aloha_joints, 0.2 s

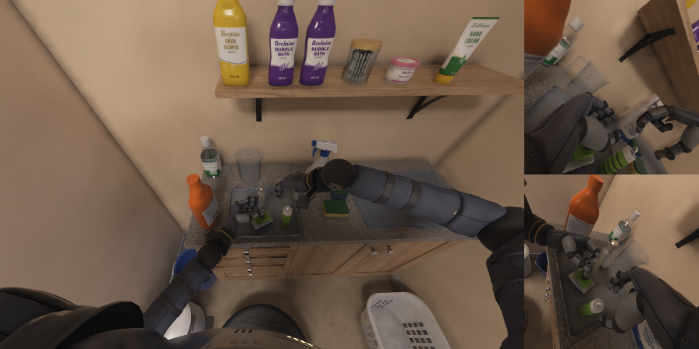R joints 70 39 -82 116 59 -59 26, 468 -30 1030, -2 -1 -100, 60 80 -2, 46, tips 15 16 124, 24 77 125, 6 77 125, -10 40 66, -21 39 60. L joints -17 17 -20 111 -5 4 102, 459 66 996, 46 -89 1, -89 -46 -6, 16, tips 15 -31 124, 21 -63 125, 4 -62 125, -12 -62 122, -28 -59 109. Torso joints 810. Base. Head 8 47. Camera 128 11 1520, 67 10 -74, 14 -99 0
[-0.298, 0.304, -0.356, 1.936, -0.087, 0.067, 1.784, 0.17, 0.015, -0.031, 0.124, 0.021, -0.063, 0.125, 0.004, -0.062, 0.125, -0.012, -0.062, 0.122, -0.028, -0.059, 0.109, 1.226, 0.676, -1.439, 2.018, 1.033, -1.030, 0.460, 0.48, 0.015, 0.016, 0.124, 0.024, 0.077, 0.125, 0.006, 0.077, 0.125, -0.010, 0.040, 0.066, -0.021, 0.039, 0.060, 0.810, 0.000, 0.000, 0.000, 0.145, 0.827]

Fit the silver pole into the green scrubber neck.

[-0.298, 0.304, -0.356, 1.934, -0.088, 0.067, 1.783, 0.02, 0.012, -0.050, 0.117, 0.020, -0.052, 0.122, 0.004, -0.055, 0.123, -0.012, -0.059, 0.121, -0.028, -0.059, 0.109, 1.199, 0.679, -1.449, 2.010, 1.005, -1.010, 0.457, 0.45, 0.015, 0.019, 0.124, 0.024, 0.076, 0.125, 0.006, 0.076, 0.125, -0.010, 0.041, 0.065, -0.021, 0.039, 0.060, 0.810, 0.000, 0.000, 0.000, 0.145, 0.827]
